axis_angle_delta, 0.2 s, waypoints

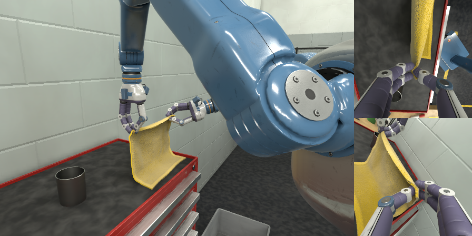R 705 209 174, 17 94 -29, 73 9 68, 0, tips 0 0 143, 12 12 145, -12 12 145. L 562 368 184, 1 0 -100, -71 -70 -1, 0, tips 0 9 145, 12 -5 147, -12 -6 146. Camera -124 415 389, 93 -26 -24, -27 -96 1

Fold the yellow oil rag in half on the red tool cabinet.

right position: 0.1 0.0 0.0; rotation: 0.54 0.05 -0.84 0.1; thumb: 0.0 2.1 -1.4; index: 0.0 -1.7 -0.8; middle: 0.0 -1.8 -0.8
left position: 0.0 0.0 0.0; rotation: 0.14 0.50 -0.86 0.2; thumb: 0.0 -2.6 -1.6; index: 0.0 2.2 -1.2; middle: 0.0 1.9 -1.0
